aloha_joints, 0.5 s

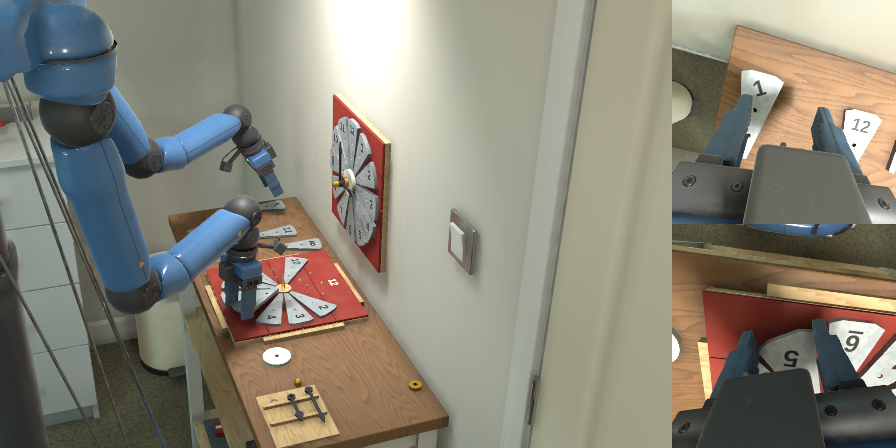R joints -38 5 94 2 -103 -160, 369 18 44, -8 -2 -100, -31 95 0, 53. L joints 34 23 73 12 -75 -29, 579 496 82, 40 3 -92, 9 -100 1, 59. Torso joints 770. Base. Camera 23 -1550 1106, 30 83 -47, 94 -33 1
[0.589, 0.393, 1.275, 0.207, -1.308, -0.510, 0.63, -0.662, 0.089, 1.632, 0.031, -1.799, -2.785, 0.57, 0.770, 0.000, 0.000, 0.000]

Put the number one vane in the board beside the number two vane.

[0.607, 0.446, 1.088, 0.188, -1.135, -0.449, 0.63, -0.663, 0.088, 1.634, 0.032, -1.801, -2.791, 0.47, 0.770, 0.000, 0.000, 0.000]
